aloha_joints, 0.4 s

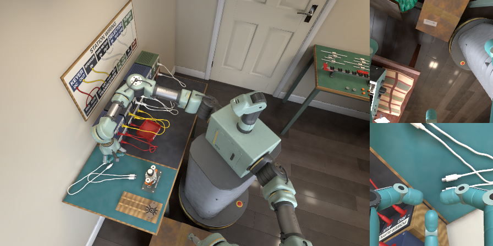R joints 108 50 -112 88 132 -99 97, 532 -346 124, 0 0 -100, 85 -53 0, 24, tips 0 -20 133, 17 10 133, -17 10 132. L joints 120 49 -93 97 -118 136 -89, 458 281 310, 0 0 -100, 0 -100 0, 142, tips 0 82 147, 71 -41 147, -71 -41 147. Torso joints 262. Base. Camera 572 243 1190, -36 -43 -83, -81 59 5
[2.102, 0.848, -1.622, 1.700, -2.058, 2.370, -1.556, 1.00, 0.000, 0.082, 0.147, 0.071, -0.041, 0.147, -0.071, -0.041, 0.147, 1.888, 0.879, -1.958, 1.543, 2.307, -1.731, 1.698, 0.17, 0.000, -0.020, 0.133, 0.017, 0.010, 0.133, -0.017, 0.010, 0.132, 0.262, 0.000, 0.000, 0.000]

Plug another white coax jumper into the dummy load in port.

[2.102, 0.849, -1.622, 1.701, -2.058, 2.371, -1.556, 1.00, 0.000, 0.082, 0.147, 0.071, -0.041, 0.147, -0.071, -0.041, 0.147, 1.857, 0.752, -2.061, 1.254, 2.349, -1.632, 2.164, 0.17, 0.000, -0.020, 0.133, 0.017, 0.010, 0.133, -0.017, 0.010, 0.132, 0.262, 0.000, 0.000, 0.000]
